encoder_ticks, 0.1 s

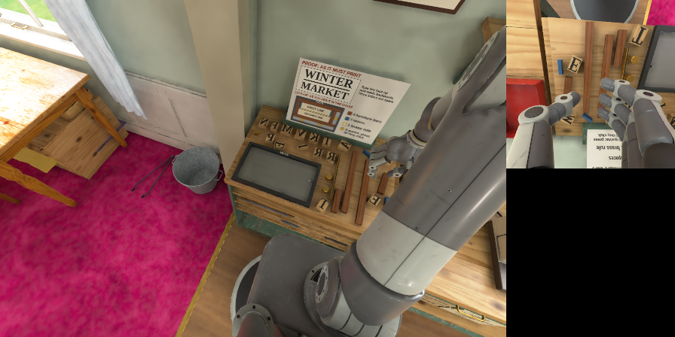R joints 1 27 -18 114 2 49 -130, 527 -127 194, 0 3 -100, 2 100 3, 33, tips 0 -31 175, 30 25 178, 0 25 178, -30 25 178. Torso joints 886. Base. Camera 2 180 878, 46 17 -87, 35 -94 0
2057,2351,1842,3345,2065,2606,571,33,0,-31,175,30,25,178,0,25,178,-30,25,178,886,0,0,2048

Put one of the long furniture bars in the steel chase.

2054,2371,1851,3346,2083,2579,583,33,0,-31,176,30,25,177,0,25,177,-30,25,177,886,0,0,2048
